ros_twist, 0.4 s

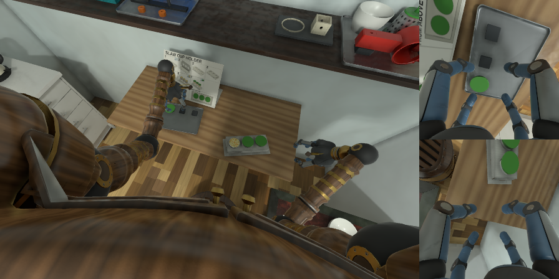R 516 -401 1002, 29 31 -91, 87 -48 11, 84, tips 0 -52 179, 52 0 179, 0 52 178, -52 0 179. L 692 393 962, -1 0 -100, -47 -88 0, 97, tips 0 58 178, 58 1 178, 0 -58 179, -59 0 179. Camera 96 15 1821, 42 11 -90, 24 -97 0

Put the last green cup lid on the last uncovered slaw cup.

right_twist: {linear: {x: 0.000, y: 0.002, z: 0.001}, angular: {x: 0.00, y: 0.00, z: 0.00}}
right_gripper: {position: 0.085}
right_thumb: {thumb_x: 0.000, thumb_y: 0.000, thumb_z: 0.000}
right_index: {index_x: 0.000, index_y: 0.000, index_z: 0.000}
right_middle: {middle_x: 0.000, middle_y: 0.000, middle_z: 0.000}
right_ring: {ring_x: 0.000, ring_y: 0.000, ring_z: 0.000}
left_twist: {linear: {x: 0.041, y: 0.160, z: -0.091}, angular: {x: 0.00, y: 0.00, z: 0.00}}
left_gripper: {position: 0.097}
left_thumb: {thumb_x: 0.000, thumb_y: 0.000, thumb_z: 0.000}
left_index: {index_x: 0.000, index_y: 0.000, index_z: 0.000}
left_middle: {middle_x: 0.000, middle_y: 0.000, middle_z: 0.000}
left_ring: {ring_x: 0.000, ring_y: 0.000, ring_z: 0.000}
